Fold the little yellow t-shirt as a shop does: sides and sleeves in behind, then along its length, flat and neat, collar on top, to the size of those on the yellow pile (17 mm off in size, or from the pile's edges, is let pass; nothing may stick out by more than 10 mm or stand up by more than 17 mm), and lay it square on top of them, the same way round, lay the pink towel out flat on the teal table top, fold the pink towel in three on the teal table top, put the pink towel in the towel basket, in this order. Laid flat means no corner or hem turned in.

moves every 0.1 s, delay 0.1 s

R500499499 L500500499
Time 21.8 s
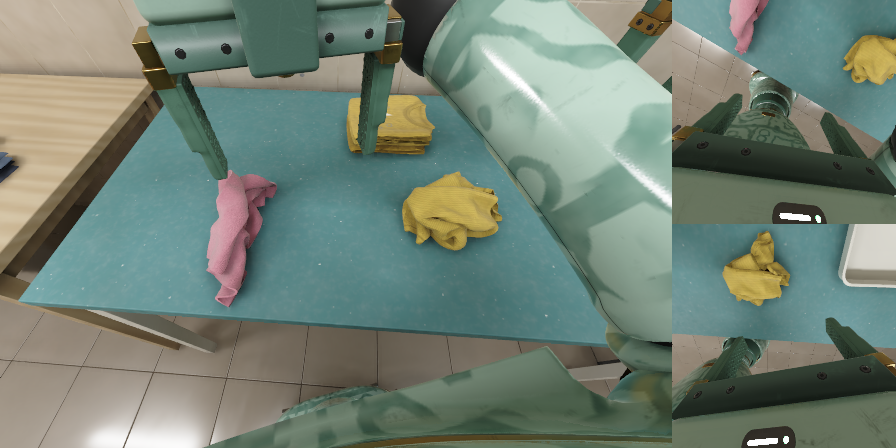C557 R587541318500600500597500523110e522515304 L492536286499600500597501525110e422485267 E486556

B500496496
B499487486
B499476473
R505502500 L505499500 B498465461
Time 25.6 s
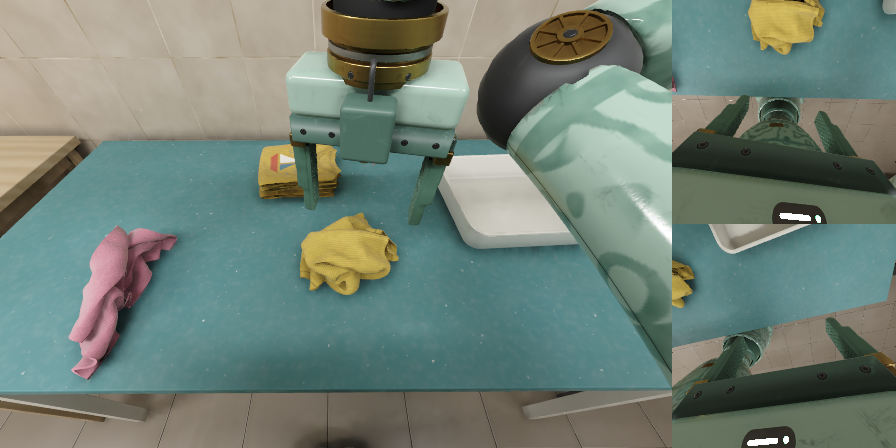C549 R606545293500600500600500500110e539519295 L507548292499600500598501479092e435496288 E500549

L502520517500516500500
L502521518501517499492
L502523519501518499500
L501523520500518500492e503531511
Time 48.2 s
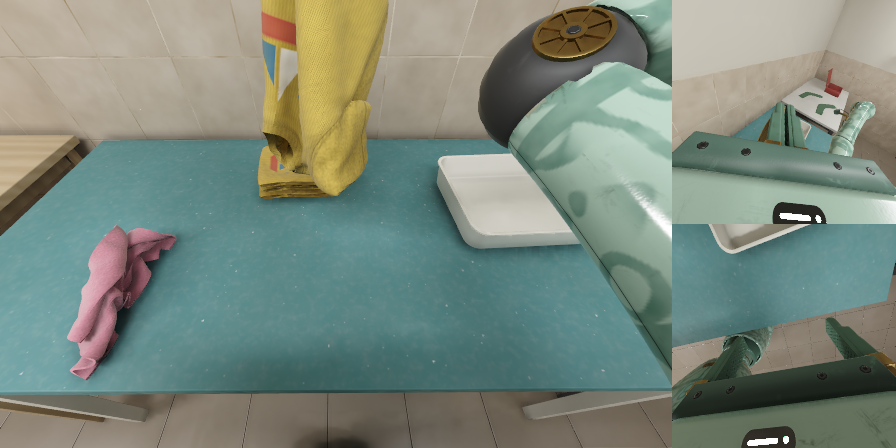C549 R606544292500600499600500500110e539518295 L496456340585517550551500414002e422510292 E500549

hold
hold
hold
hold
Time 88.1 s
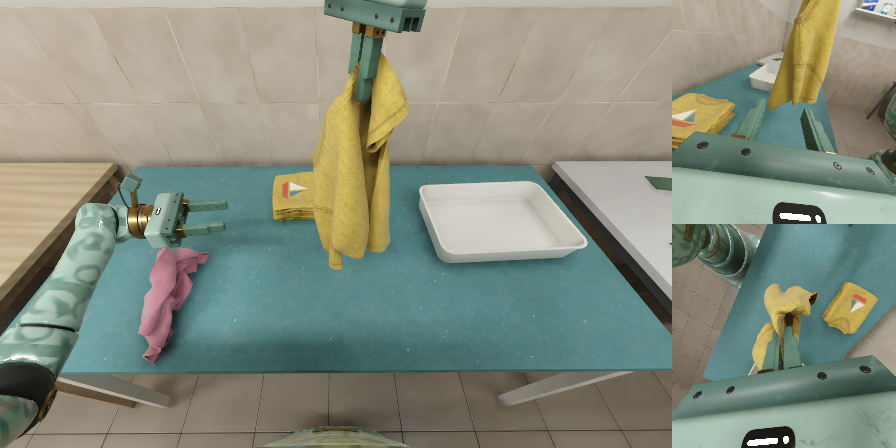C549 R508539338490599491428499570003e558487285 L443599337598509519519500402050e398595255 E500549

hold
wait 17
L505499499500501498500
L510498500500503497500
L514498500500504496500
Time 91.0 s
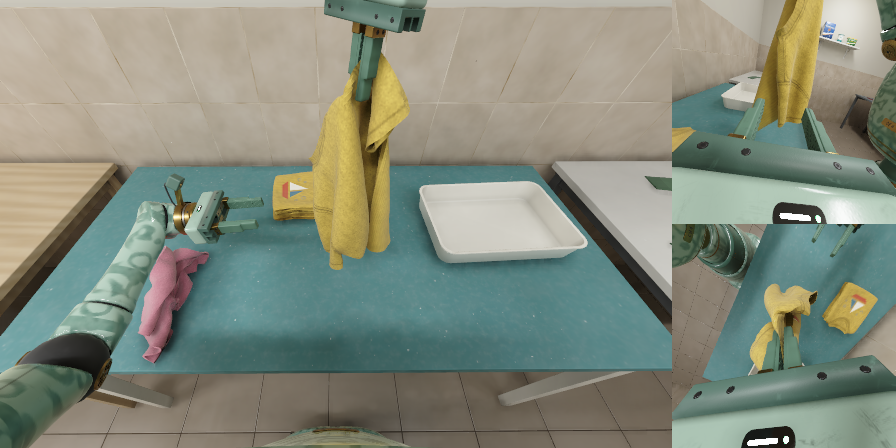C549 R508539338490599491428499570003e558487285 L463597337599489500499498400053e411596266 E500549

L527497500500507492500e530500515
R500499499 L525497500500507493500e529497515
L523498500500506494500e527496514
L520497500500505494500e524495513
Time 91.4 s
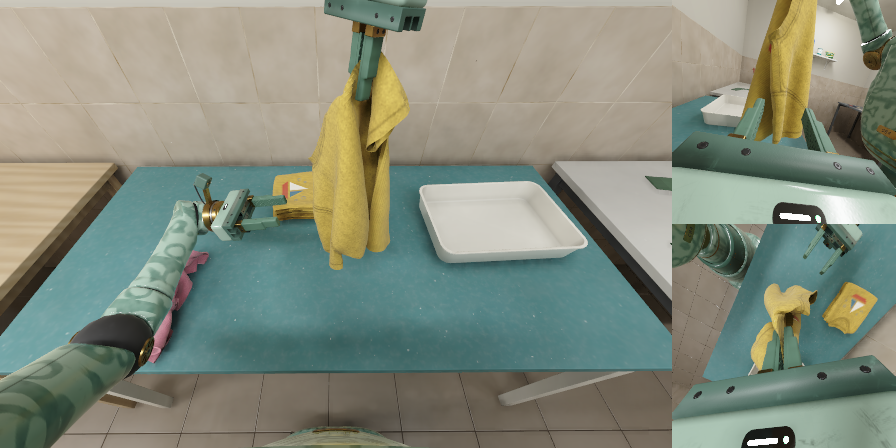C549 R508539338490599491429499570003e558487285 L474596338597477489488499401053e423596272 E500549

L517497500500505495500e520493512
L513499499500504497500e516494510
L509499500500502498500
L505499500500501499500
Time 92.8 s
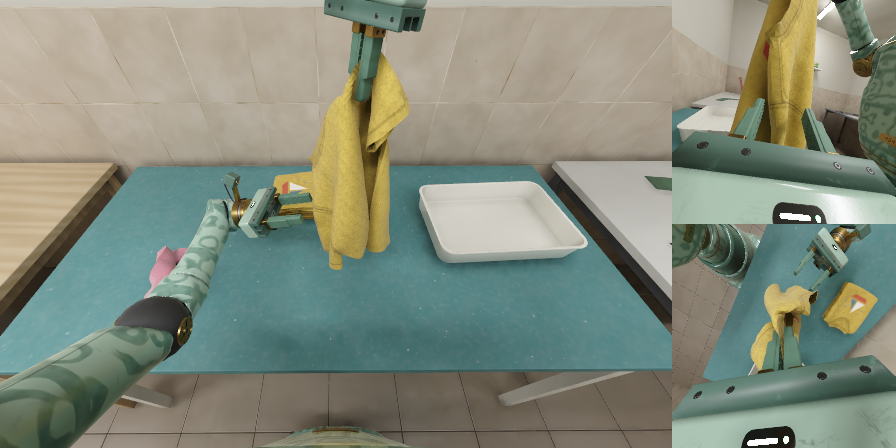C549 R508539338490599491429499570003e558487285 L487594337593469481480500402053e435594277 E500549

L515495497500500500496
L513495497
L512496497500500500497
L509497498
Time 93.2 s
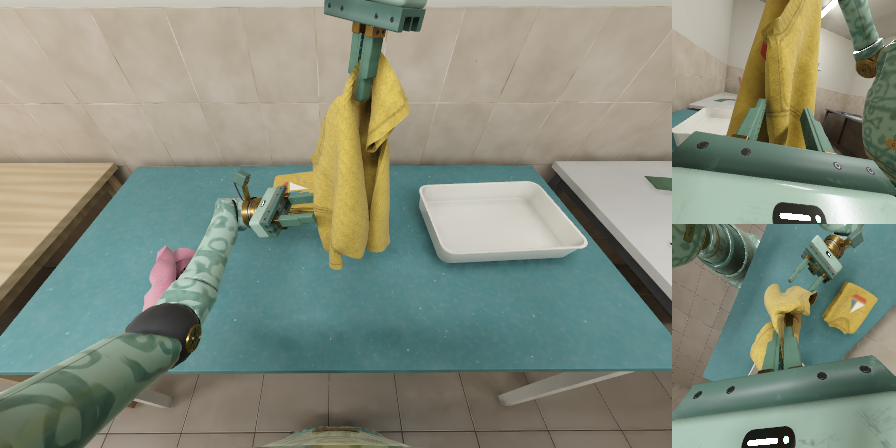C549 R508539338490599491429499570003e558487285 L493592336593469481480500402046e438596276 E500549

L506498499
L503499499
hold
hold
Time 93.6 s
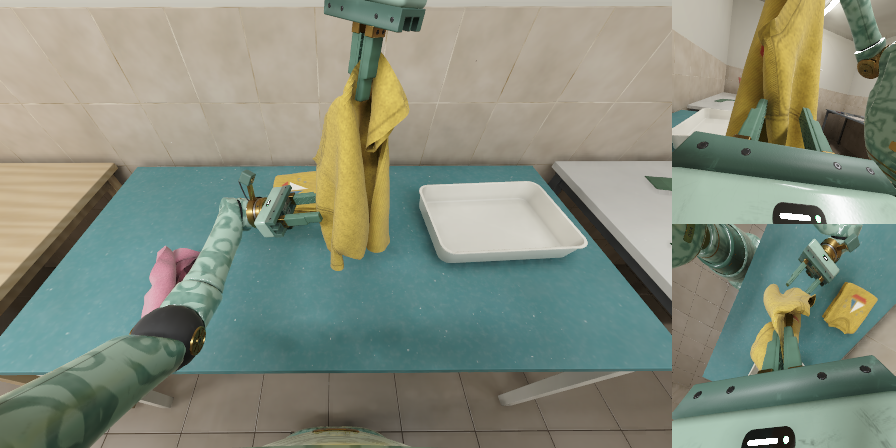C549 R508539338490599491428499570003e558487285 L495591336593469481480500402046e440597275 E500549

L500499499501500500491
hold
hold
L500499500500500500485
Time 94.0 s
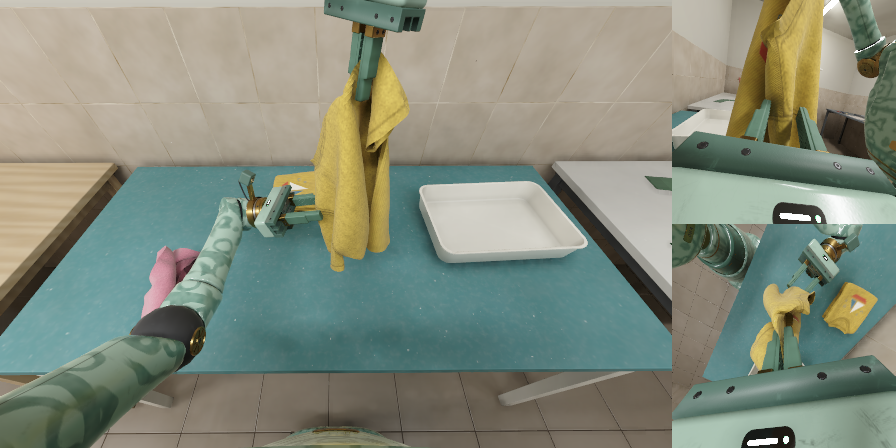C549 R508539338490599491428499570003e558487285 L495591336593469481480501402037e440597275 E500549

hold
hold
L500500499500500500490
L500500499500500500490
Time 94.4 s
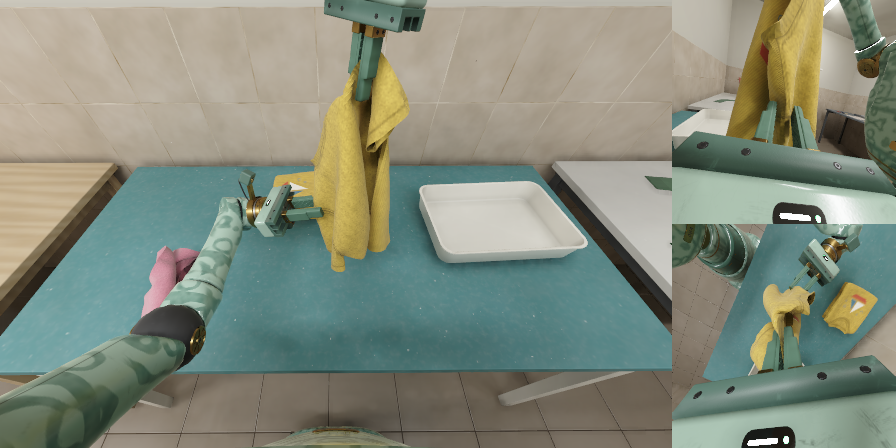C549 R508539338490599491429499570003e558487285 L495591336593469481480500402012e440596275 E500549

L500500499500500500496
hold
hold
hold
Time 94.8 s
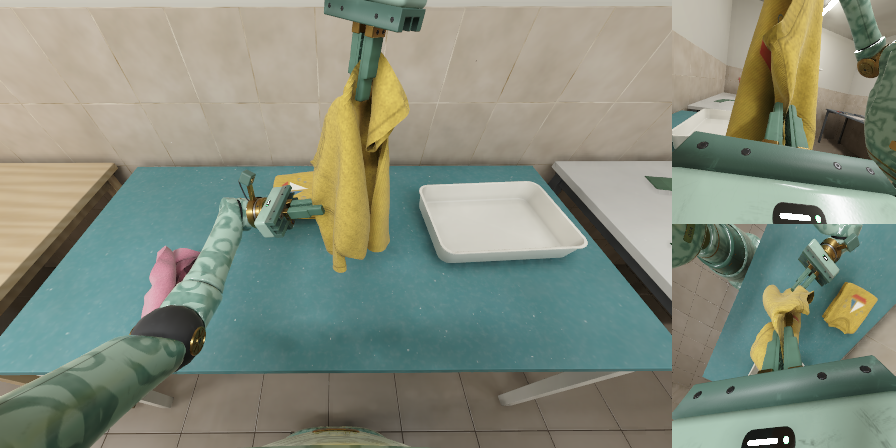C549 R508539338490599491429499570003e558487285 L495591336593469481480500402006e440597275 E500549

L500499500500500500495
hold
hold
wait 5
R500500499499501500500 L497498499500499502500
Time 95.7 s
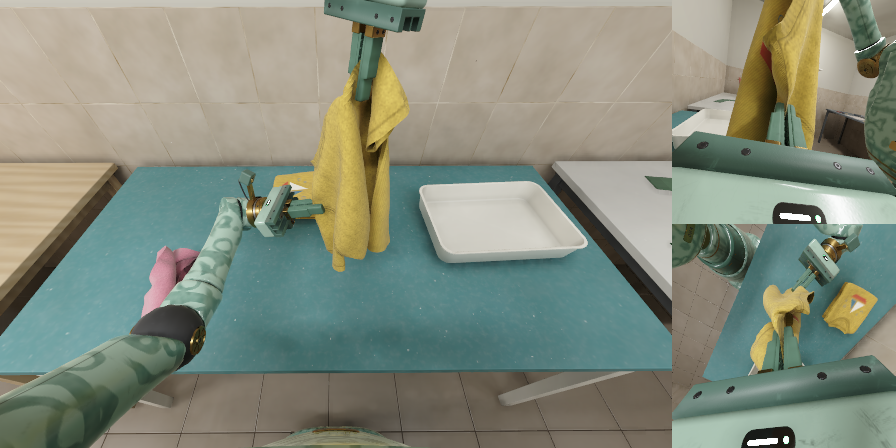C549 R508539338490599491428499570003e558487285 L495591336593469481480500402003e440596275 E500549

R501500498498502501500 L493497498500499504500
R501500497498503502500 L490496498501499506500
R502501497498505503500 L488494498501499507500
R502501497498506504500 L487493498501499508500
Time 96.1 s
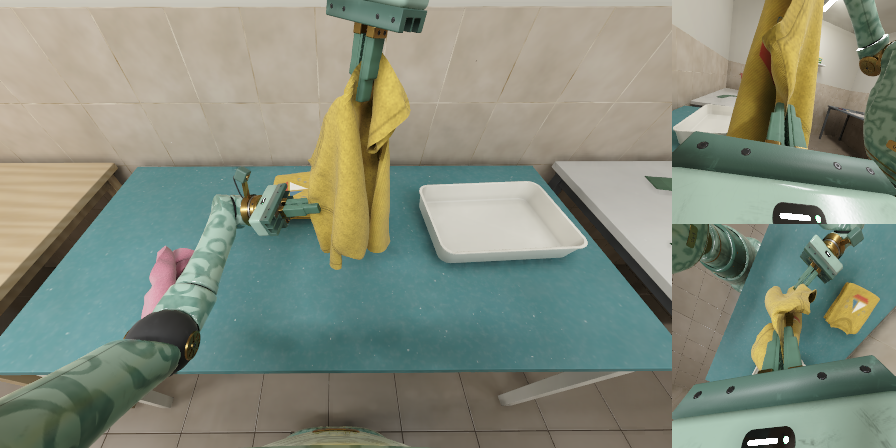C549 R509539337488599489431500572003e559487286 L492590335595475482481500402003e437598273 E500549

R502501497497506504500 L486493497502498510500
R502501497497506504500 L484491497502498511500
R502502496497507504500 L483490497502498511500
R503502496497508505500 L484490497502498511500
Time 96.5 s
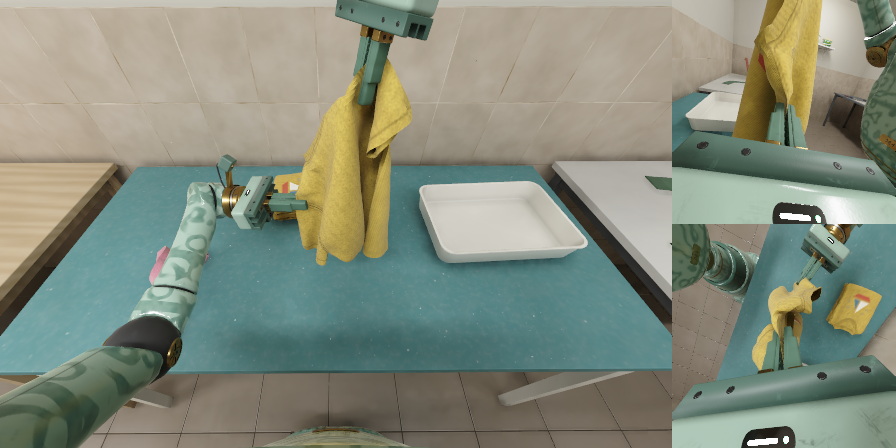C549 R509540336482597487437499578003e563487286 L486587335598489484484499401003e430599271 E500549

R503502496496508505500 L484490497501498512500
R504502496496508505500 L484489496501498512500e482495500
R503502496496508505500 L484488496502498512500e483494501
R503502496497508505500 L486488496502498513500
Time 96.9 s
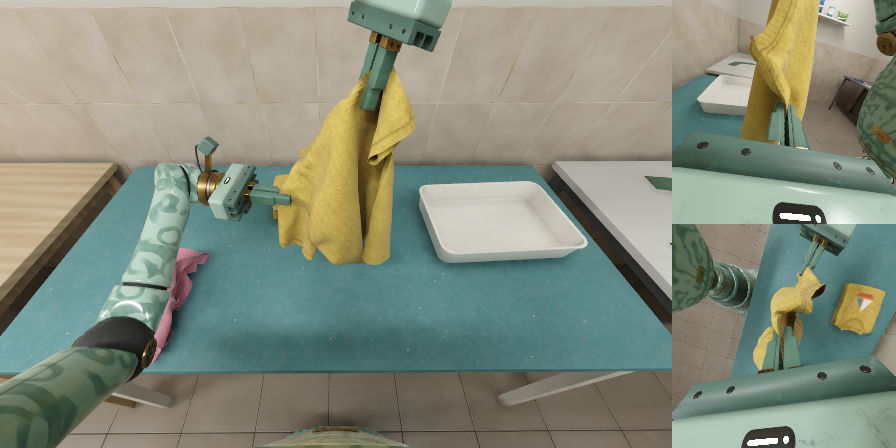C549 R511542335473595484447499585003e570488286 L479583334599507487487499401003e422597271 E500549

R503502496497508505500 L488489496502499512500
R503501496497508505500 L489489497502499511500
R503501495496507505500 L491489497502498511500
R503502495497507506500 L492488496501498511500
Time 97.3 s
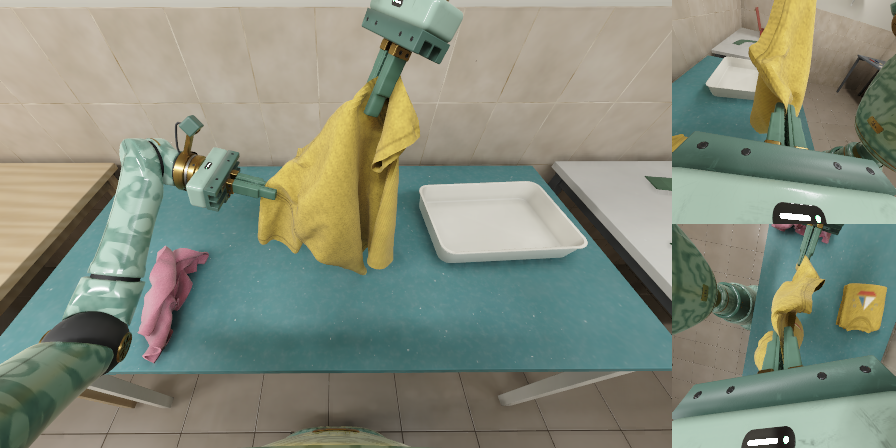C549 R512543333464592484458500591003e576489285 L474579332596525490490500401003e414593272 E500549

R503503495498506507500 L493487495500498511500
R503502495499506507500 L494486495500499512500
R504502494499507508500 L494485494501499512500
R504503494498507509500 L494483494501498512500
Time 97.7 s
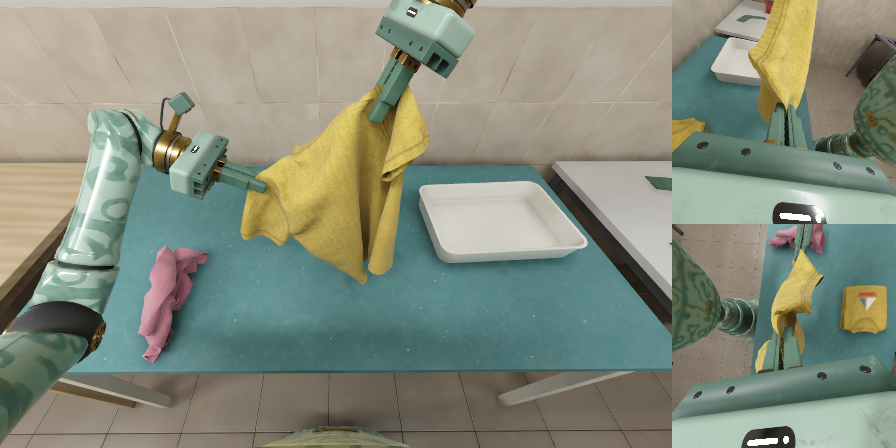C549 R513544331454587484467499594003e584491284 L470573331591541493493499400003e407587274 E500549

R505504493498507509500 L495482493500498513500
R504504493498507508500 L495481493500498513500e487475511
R504503493498507508500 L495481492501498513500e488475510
R504503493498507509500 L495482492501498513500e488473510
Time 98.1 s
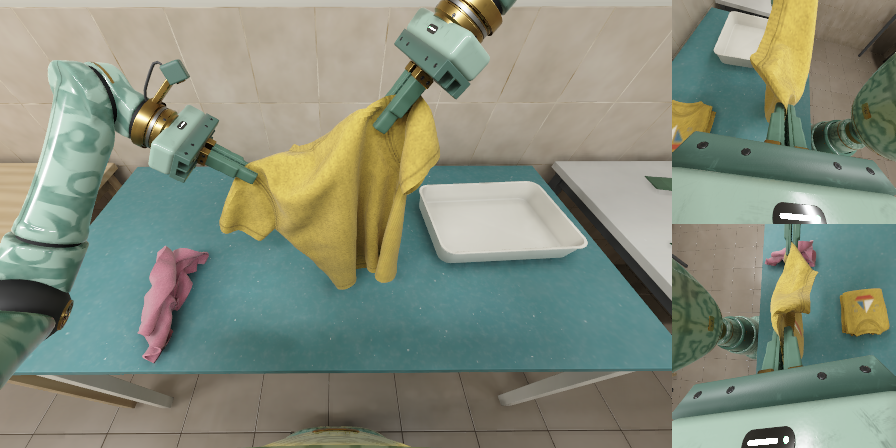C549 R515546328442580488477498597003e594494281 L468566328581558496496499400003e400577278 E500549

R505503493498507509500 L495482493500499512500e489470510
R505503494499506508500e522513493 L496482493500499511500e491470509
R504503494499506507500 L496482493500498511500e493471508
R503503494498506507500 L496484493501498511500
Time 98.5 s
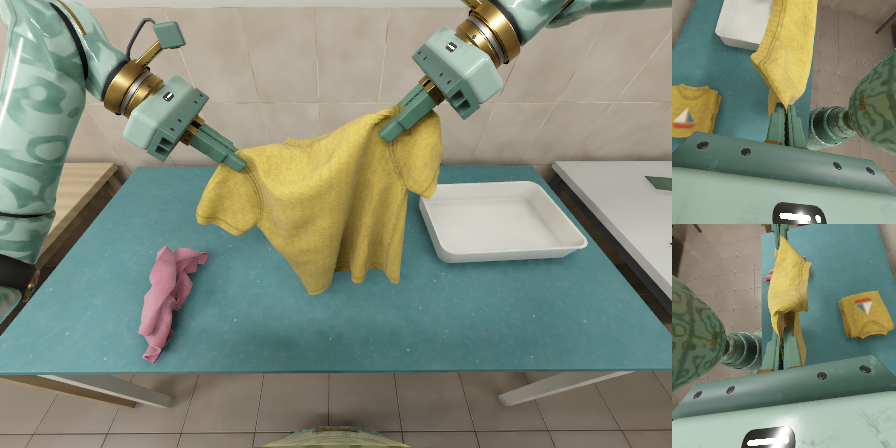C549 R516547326431572492488499599003e604499278 L466558325569572498498499400003e395565282 E500549

R503503494498505507500 L497485494501499509500
R503502495499504506500 L498487494500499508500
R503501496500504504500 L498489495500499507500
R502501497500503503500 L498491496500500505500
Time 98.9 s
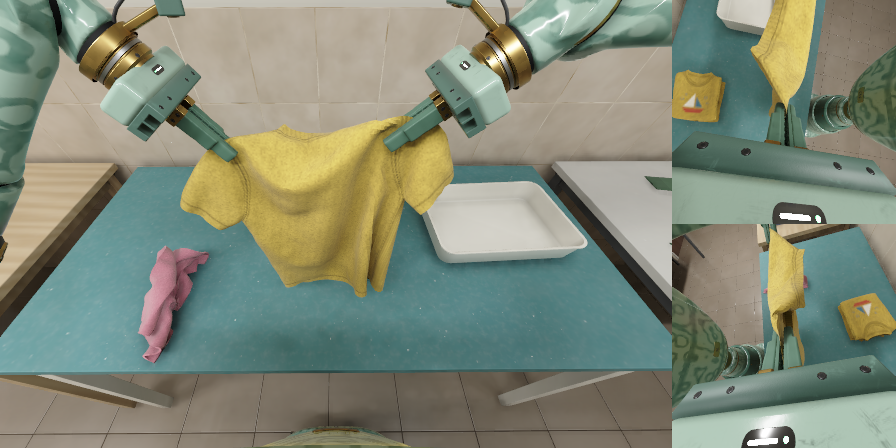C549 R518549324424565496495500600003e611503276 L464552323558581500501500400003e393554285 E500549

R501501497499502502500 L499494497500500504500
hold
L500498500
hold
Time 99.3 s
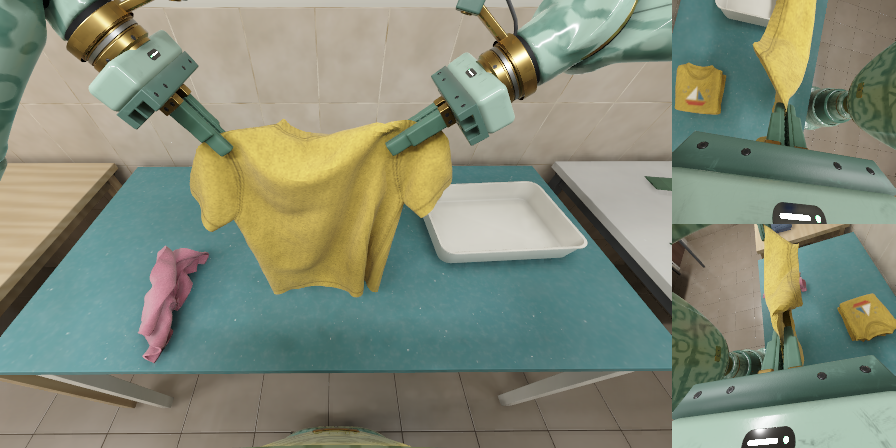C549 R518549323422562498499501600003e613504274 L464550322553585500501500400003e393549286 E500549

hold
L500500499
hold
hold
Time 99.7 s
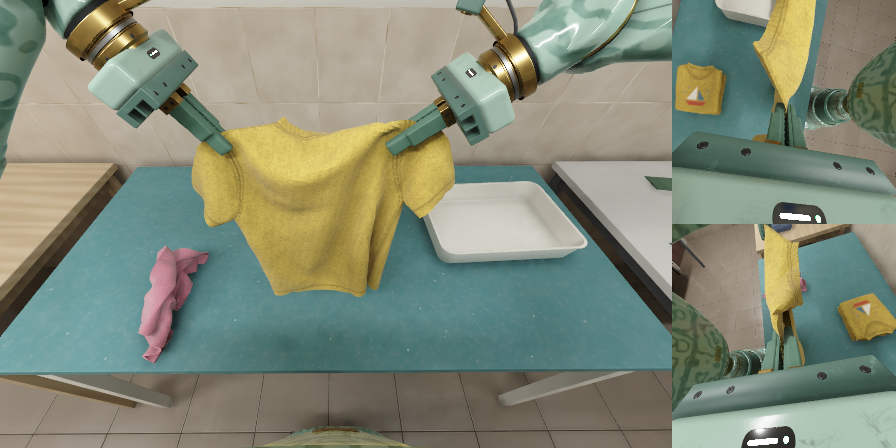C549 R518549323422562498499501600003e613504274 L464549322553585500501500400003e393549286 E500549

hold
hold
hold
hold
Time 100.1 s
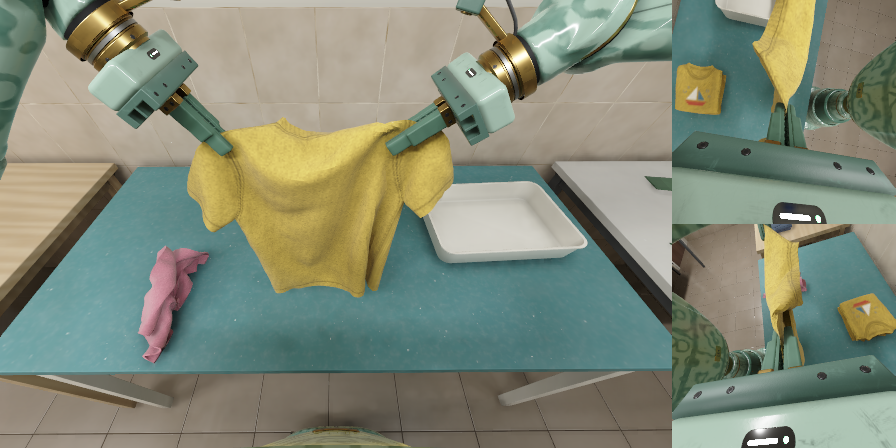C549 R518549323422562498498501600003e613504274 L464549322553585500501500400003e393549286 E500549

hold
hold
hold
hold
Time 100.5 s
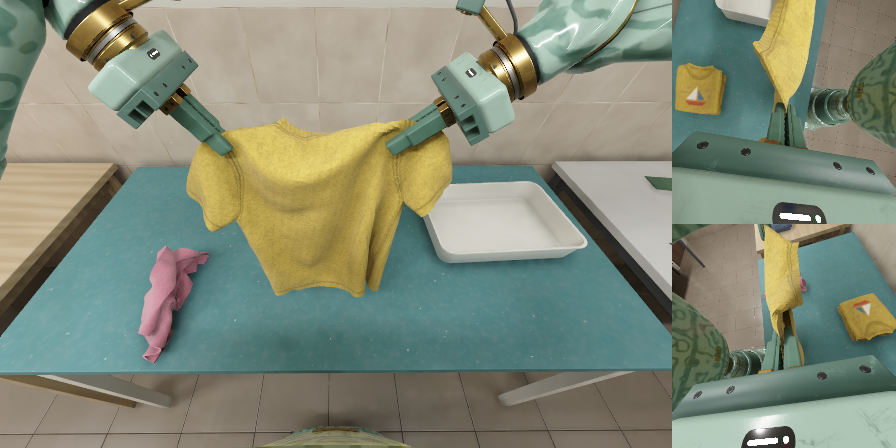C549 R518549323422562498498501600003e613504274 L464549322553585500501500400003e393549286 E500549

hold
hold
hold
hold
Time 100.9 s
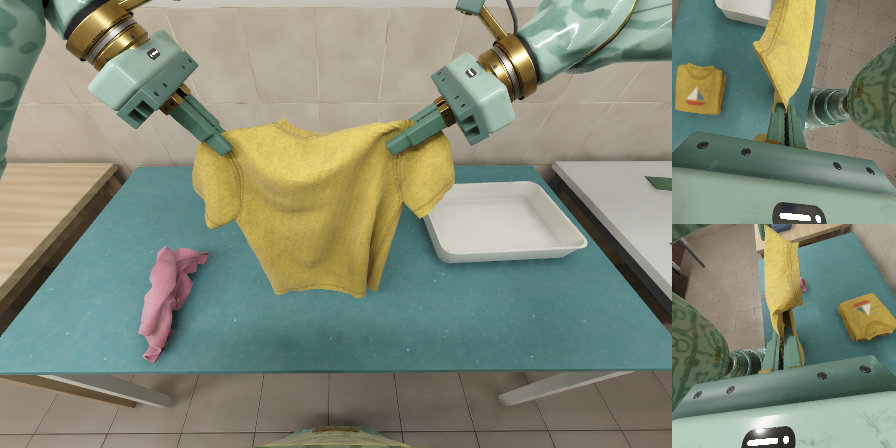C549 R518549323422562498498501600003e613504274 L464549322553585500501500400003e393549286 E500549

hold
hold
hold
hold
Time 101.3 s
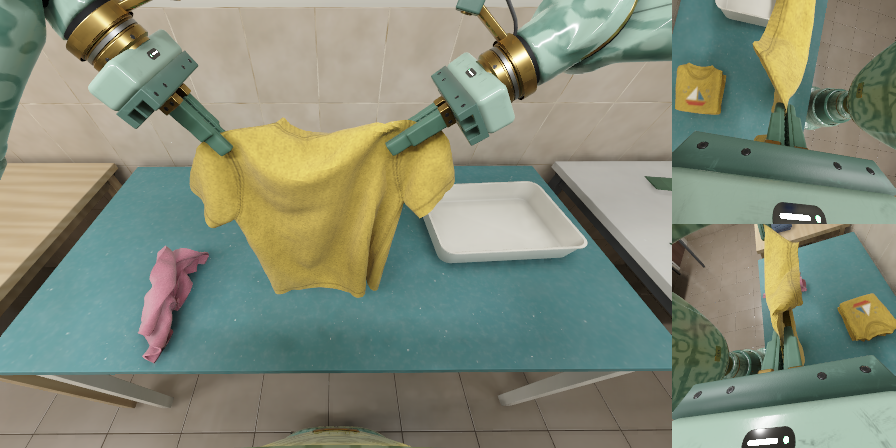C549 R518549323422562498498501600003e613504274 L464549322553585500501500400003e393549286 E500549

hold
hold
hold
hold
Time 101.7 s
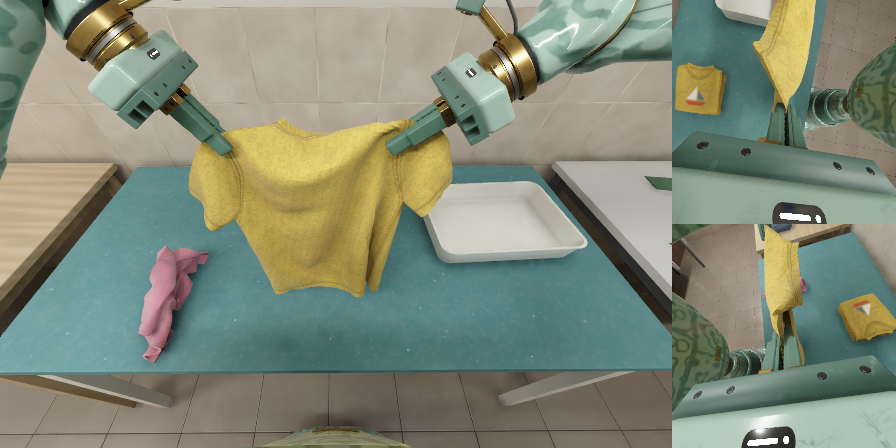C549 R518549323422562498498501600003e613504274 L464549322553585500501500400003e393549286 E500549

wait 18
R501500499501500501500 L499499499
R502500499
R502501499500501502500 L498498500
R503501500 L497498500
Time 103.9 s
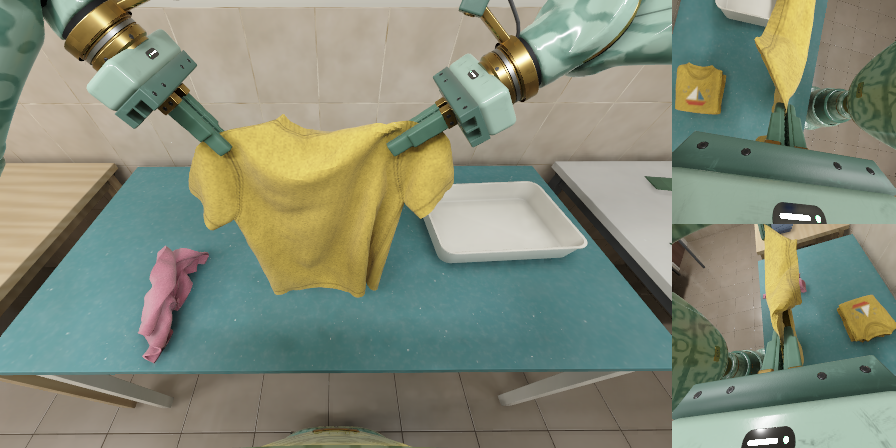C549 R519549323421561499499500600003e613505274 L464549322553585500501500400003e392549285 E500549

R504501500500500502500 L496498499
R504501500500500503500 L496498499
R503501499500500503500 L497498500
R503501499500500502500 L497498500
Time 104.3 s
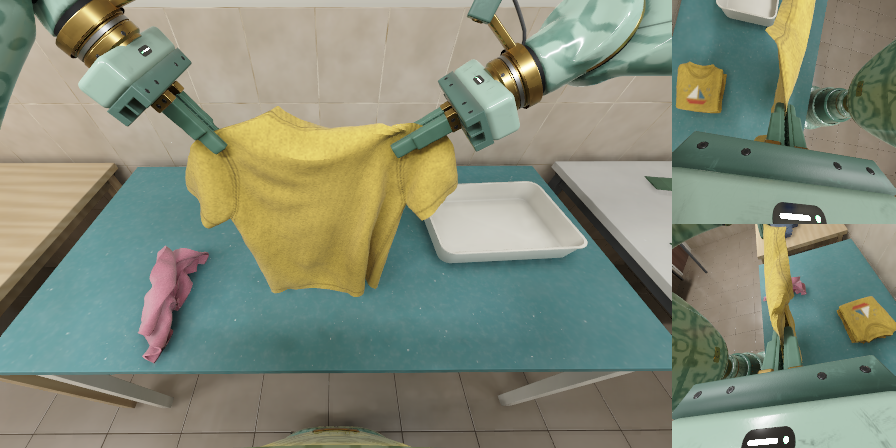C549 R520550323419558499499500600003e615507273 L462549322553585500501500400003e392549285 E500549

R504501500500500502500 L497498499
R503501500 L497498499
R502501499501500501500 L497498500
R502500499
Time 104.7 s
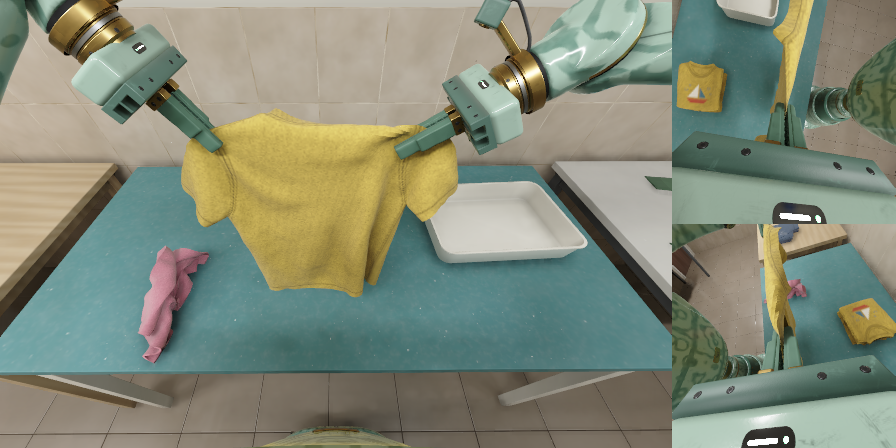C549 R521551323417556499499500600003e617509273 L461548322553585500501500400003e391548284 E500549

R501500500500500501500 L499499499
R501500500
hold
hold
